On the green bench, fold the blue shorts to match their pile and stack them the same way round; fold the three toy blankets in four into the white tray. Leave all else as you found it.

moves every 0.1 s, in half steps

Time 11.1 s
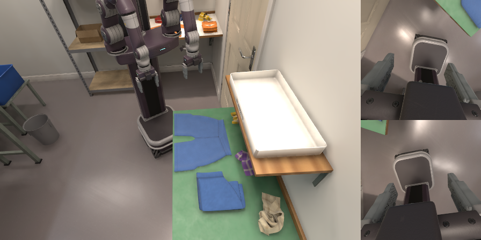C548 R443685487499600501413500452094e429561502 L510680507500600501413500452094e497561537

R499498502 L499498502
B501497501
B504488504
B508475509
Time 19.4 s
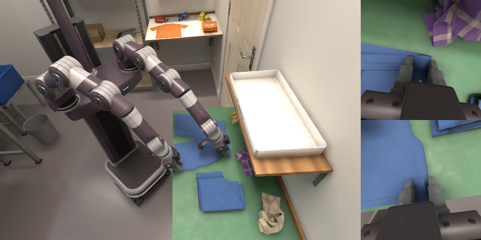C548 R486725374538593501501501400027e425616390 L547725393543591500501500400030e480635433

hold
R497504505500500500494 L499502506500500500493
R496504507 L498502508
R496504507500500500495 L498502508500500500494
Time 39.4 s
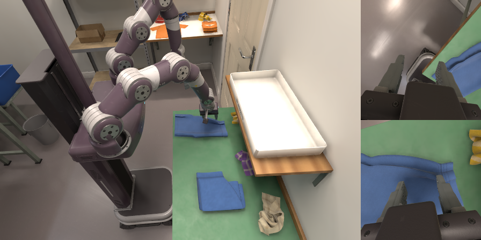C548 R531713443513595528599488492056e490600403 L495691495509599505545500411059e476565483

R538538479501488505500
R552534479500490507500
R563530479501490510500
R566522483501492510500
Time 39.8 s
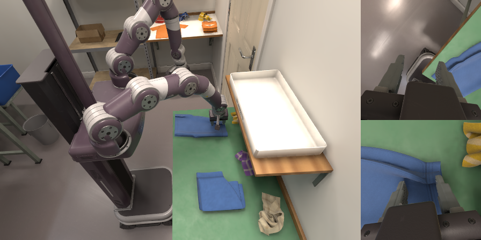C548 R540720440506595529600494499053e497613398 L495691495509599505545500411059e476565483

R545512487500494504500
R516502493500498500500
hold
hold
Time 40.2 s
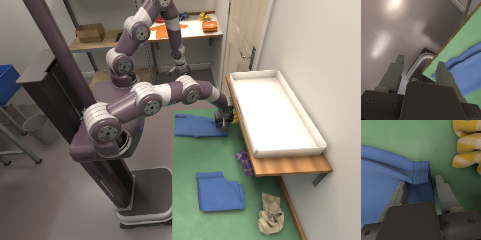C548 R546721438503596529600497502053e499620395 L495691495509599505545500411059e476565483

R499506495500500507500
R502516489501500514500
R501518491500500516500
R499514495500500512500
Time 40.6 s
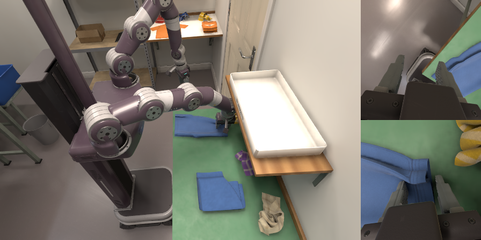C548 R546724437494596529600506502053e500627394 L495691495509599505545500411059e476565483

hold
R497502498500500500493
R494500499500500500500
R494500499500500500488
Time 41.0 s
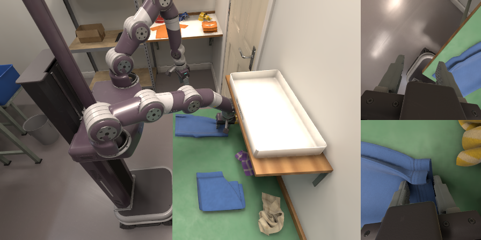C548 R546725437493595529600507502046e500630393 L495691495509599505545500411059e476565483

R494500499
R492500498501500498492
R492500498
R492500498500500500493
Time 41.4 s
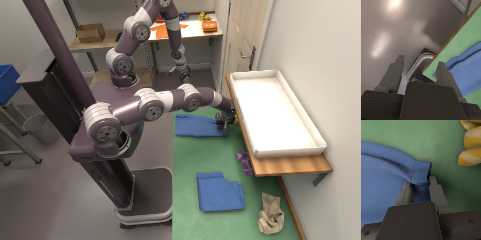C548 R545725437493595529600507501026e500628393 L495691495509599505545500411059e476565483

R491500499
R491502499500500500493
R490502497
R490502497500500500493
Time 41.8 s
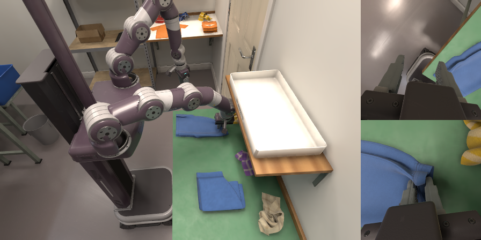C548 R544725437493595529600507501014e500627394 L495691495509599505545500411059e476565483

R489502498
R491502499500500500493
R491502499500500500493
R490504497500500500495
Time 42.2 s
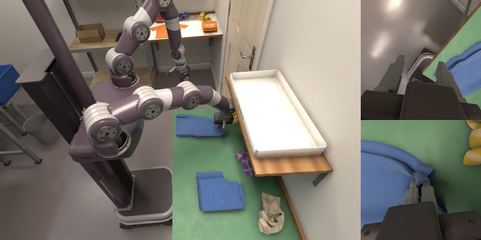C548 R543724437493595529600507501008e500625394 L495691495509599505545500411059e476565483

R490504497
R490504497
hold
hold
hold
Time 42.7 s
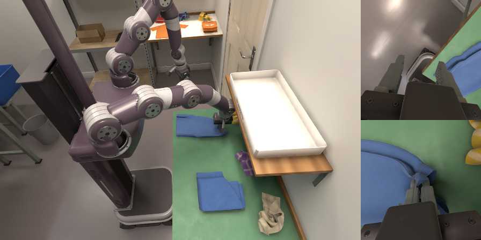C548 R542724437493595529600507501008e500624394 L495691495509599505545500411059e476565483

R476490497500500488500
R457476498500500477500
R447462499500500472500
R447456499500500477500
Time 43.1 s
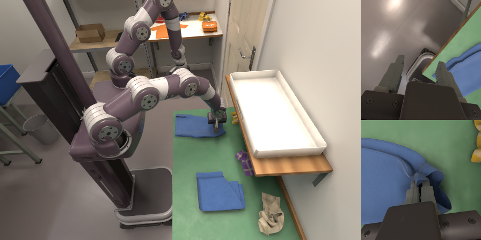C548 R536720437505595530600494501008e496610397 L495691495509599505545500411059e476565483

R449454495499500486500
R452454495501500491500
R451454496500500493500
R453452498
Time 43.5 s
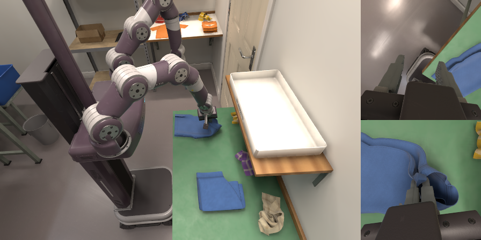C548 R527712437513595530599486501008e488597398 L495691495509599505545500411059e476565483

R452450499500498496500
R452450499
R453450498501500498500
R454450499
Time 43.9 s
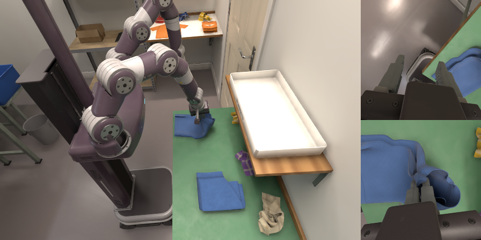C548 R516701436517594530598482501008e479587396 L495691495509599505545500411059e476565483

R456450500
R458452501
R472470500
hold
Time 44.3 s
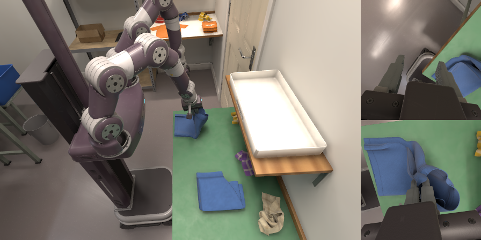C548 R509692436517594530598482501008e473578395 L495691495509599505545500411059e476565483

R498496499
hold
hold
R498498499
